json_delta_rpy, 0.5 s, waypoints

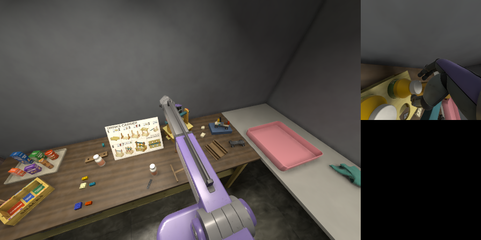R 852 -108 191, -25 -24 -94, 70 -71 0, 49, tips 15 15 122, 24 79 123, 6 80 123, -8 31 78, -18 32 69. Base. Camera 36 145 897, 70 -23 -67, -31 -95 0

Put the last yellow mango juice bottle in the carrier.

{"arm": {"position": {"x": -21.5, "y": 60.9, "z": 26.5}, "rotation": {"roll": 0.2, "pitch": -0.1, "yaw": -5.6}, "index": {"index_x": 0.0, "index_y": -0.1, "index_z": -0.2}, "middle": {"middle_x": 0.0, "middle_y": 0.1, "middle_z": 0.0}, "little": {"little_x": 0.1, "little_y": 0.6, "little_z": 1.0}}, "base": {"forward": 0.0, "left": -0.2, "turn_left": 0.0}}
